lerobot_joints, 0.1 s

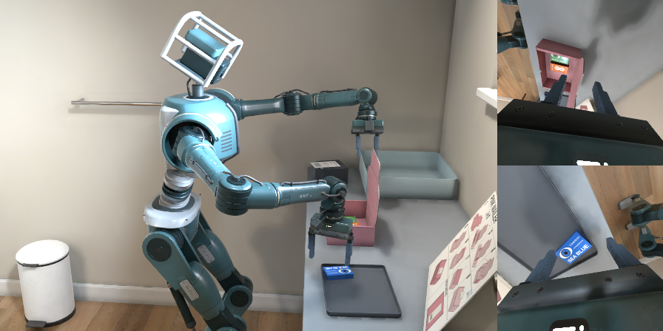R joints 70 60 -79 96 80 -85 -36, 464 -330 868, -1 1 -100, -95 32 1, 95. L joints 91 29 -78 55 102 -90 -60, 610 179 1031, 2 -37 -93, 100 5 1, 50. Torso joints 389. Base. Camera 389 -1756 1599, -10 95 -31, 99 11 0
{"right_j1.pos": 69.9, "right_j2.pos": 60.2, "right_j3.pos": -79.0, "right_j4.pos": 96.1, "right_j5.pos": 80.2, "right_j6.pos": -84.7, "right_j7.pos": -36.2, "right_grip.pos": 86, "left_j1.pos": 90.6, "left_j2.pos": 29.5, "left_j3.pos": -77.6, "left_j4.pos": 55.5, "left_j5.pos": 102.2, "left_j6.pos": -89.7, "left_j7.pos": -60.3, "left_grip.pos": 45, "t1.pos": 388.8, "forward.pos": 0.0, "left.pos": 0.0, "turn_left.pos": 0.0}

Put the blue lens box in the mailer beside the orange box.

{"right_j1.pos": 70.5, "right_j2.pos": 59.1, "right_j3.pos": -79.5, "right_j4.pos": 94.8, "right_j5.pos": 79.9, "right_j6.pos": -84.3, "right_j7.pos": -45.8, "right_grip.pos": 85, "left_j1.pos": 90.5, "left_j2.pos": 29.5, "left_j3.pos": -77.7, "left_j4.pos": 55.5, "left_j5.pos": 102.1, "left_j6.pos": -89.5, "left_j7.pos": -60.3, "left_grip.pos": 45, "t1.pos": 389.7, "forward.pos": 0.0, "left.pos": 0.0, "turn_left.pos": 0.0}
